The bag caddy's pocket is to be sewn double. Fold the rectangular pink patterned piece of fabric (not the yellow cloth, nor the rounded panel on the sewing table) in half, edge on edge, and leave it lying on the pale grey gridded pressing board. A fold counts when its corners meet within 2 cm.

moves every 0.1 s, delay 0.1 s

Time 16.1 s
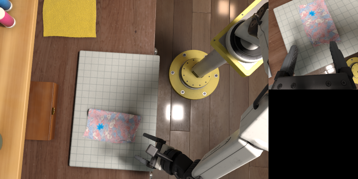C584 R506694228429564530538500592060

R489519500498488501500
R487523501498487501500
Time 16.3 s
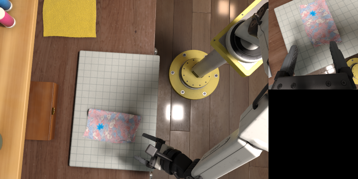C584 R505695227428564527535500594060

R487522501498486501493
R487522501497486501500
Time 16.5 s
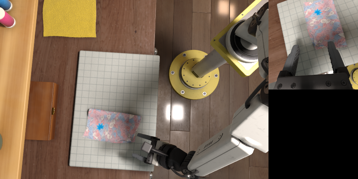C584 R502700228425564519526502597053

R489523500497487501494
R492527500499492500500
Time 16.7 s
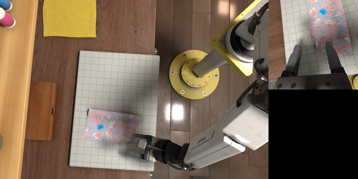C584 R499705228423564510516504599046

R495530501500497500500
R497526500
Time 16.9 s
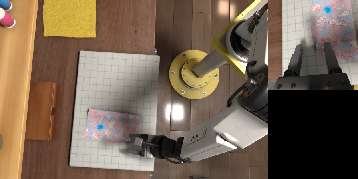C584 R497711228423564504509505599040

R499518498
R500509495
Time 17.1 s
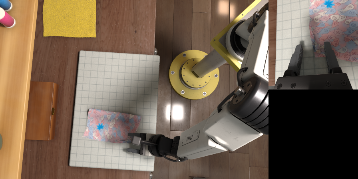C584 R497716228423563503509505600040

R500502493
R500499493
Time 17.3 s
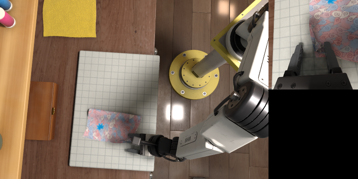C584 R496719227423563503508505600040

R499498492
R499499492
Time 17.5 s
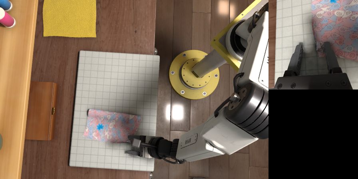C584 R496719226423563503508505600040

R500501493
R500501493500500501500
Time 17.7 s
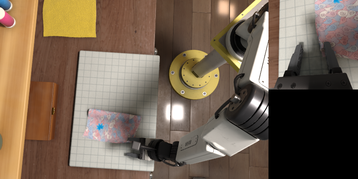C584 R496718224423563503508505600040

R499501493
hold
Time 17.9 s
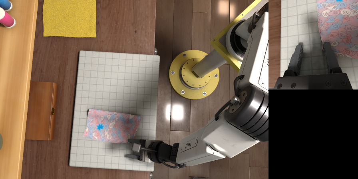C584 R496719222422563503508505600040

R500501499
hold
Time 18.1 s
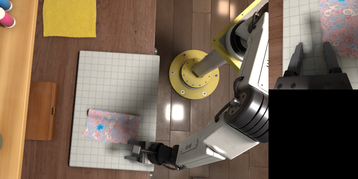C584 R496719221422563503509505599040

hold
R500500497501500500500
R499501494502500500500
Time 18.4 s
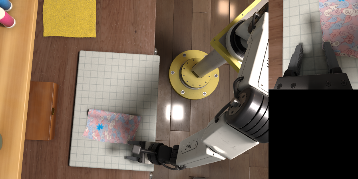C584 R496719221422563504509505600040

R499502493
R499502495
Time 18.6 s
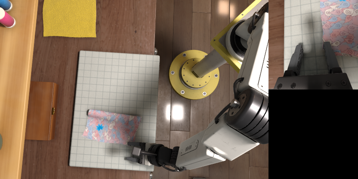C584 R496719220422562504508504600040

R500502497
R501503500
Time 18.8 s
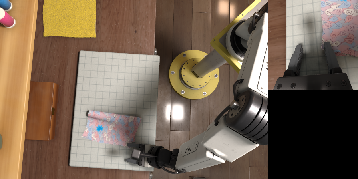C584 R496719219422562505508503600040

R502503502
R504503504
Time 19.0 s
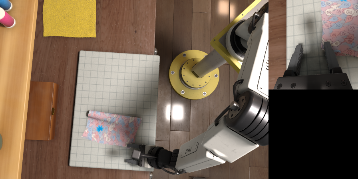C584 R496719219422562505509503600040

R506503505
R507503506
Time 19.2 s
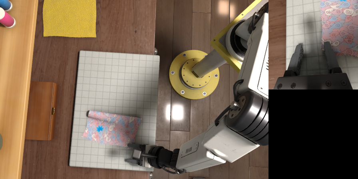C584 R496719219422562504508503600039

R505503505
R503501504
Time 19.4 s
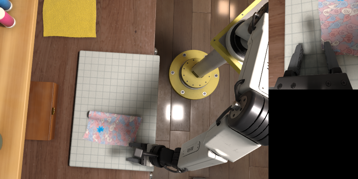C584 R497719220422562504508503600039

R502494503
R501488502
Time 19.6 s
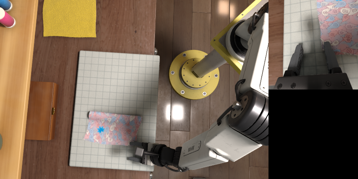C584 R498719221422562504508503600040

R500490500500500499500
R500496500
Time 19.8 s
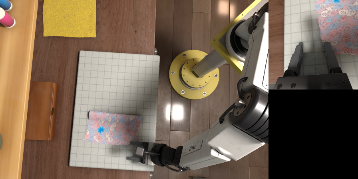C584 R498717221422562504508503600040

hold
hold
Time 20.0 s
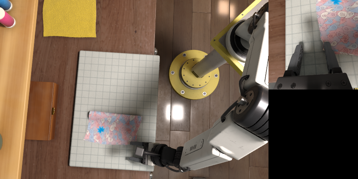C584 R498716221422563504508503600040

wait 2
R502483502499500500520
R505467505
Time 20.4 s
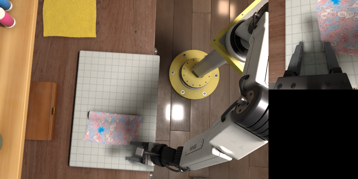C584 R498716221422563505508503600040

R509461508500501500500
R513464512501501500500
